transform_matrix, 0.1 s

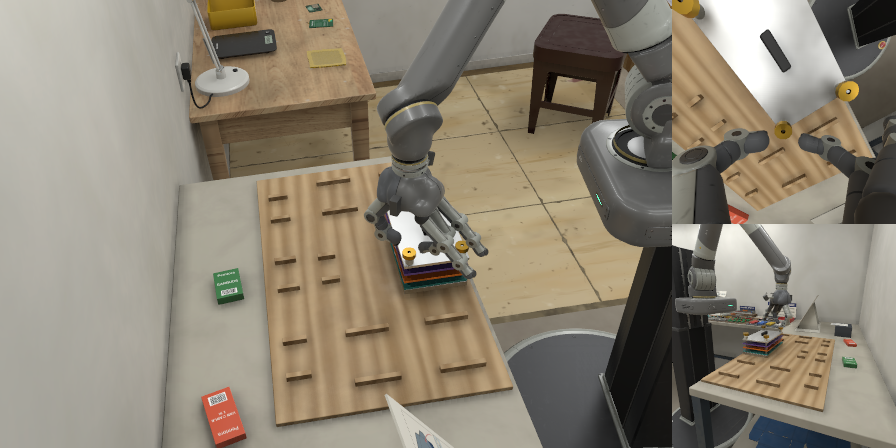R 498 109 127, 0 0 -100, -88 48 0, 35, tips 0 -30 158, 30 124 157, 0 28 160, -30 125 157. Base. Camera 560 1025 966, 6 -76 -65, -100 -2 -7
matrix: -0.476 -0.879 -0.002 0.498 -0.879 0.476 -0.001 0.109 0.002 0.001 -1.000 0.127; gripper: 0.035; thumb: 0.000 -0.030 0.158; index: 0.030 0.124 0.157; middle: 0.000 0.028 0.160; ring: -0.030 0.125 0.157
base: 0.000 0.000 0.000

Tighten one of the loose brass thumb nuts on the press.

matrix: -0.474 -0.880 -0.002 0.497 -0.880 0.474 -0.002 0.109 0.002 0.001 -1.000 0.128; ring: -0.030 0.125 0.158
